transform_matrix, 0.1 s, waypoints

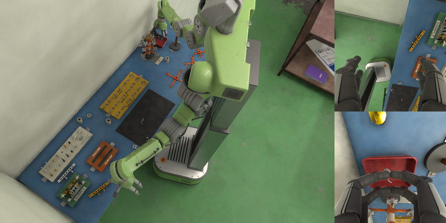R 383 -570 43, 5 19 -98, -97 26 0, 0, tips 18 -7 130, 18 7 131, -18 6 129, -18 -5 130. L 298 531 213, 0 0 -100, 98 -18 0, 126, tips 18 74 147, 18 -74 147, -18 -74 147, -18 74 147. Base. Camera 150 791 1505, 2 -47 -88, -97 -21 9
right matrix: -0.256 -0.965 0.054 0.383 -0.946 0.262 0.189 -0.570 -0.196 -0.003 -0.981 0.043; gripper: 0.000; thumb: 0.018 -0.007 0.130; index: 0.018 0.007 0.131; middle: -0.018 0.006 0.129; ring: -0.018 -0.005 0.130
left matrix: 0.176 0.984 0.001 0.298 0.984 -0.176 0.001 0.531 0.001 0.001 -1.000 0.213; gripper: 0.126; thumb: 0.018 0.074 0.147; index: 0.018 -0.074 0.147; middle: -0.018 -0.074 0.147; ring: -0.018 0.074 0.147
base: 0.000 0.000 0.000

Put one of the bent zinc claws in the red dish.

right matrix: -0.262 -0.964 0.053 0.383 -0.944 0.267 0.195 -0.570 -0.202 0.002 -0.979 0.028; thumb: 0.018 0.000 0.125; index: 0.018 -0.006 0.122; middle: -0.018 -0.004 0.123; ring: -0.018 0.005 0.123
left matrix: 0.176 0.984 0.001 0.297 0.984 -0.176 0.000 0.532 0.000 0.001 -1.000 0.212
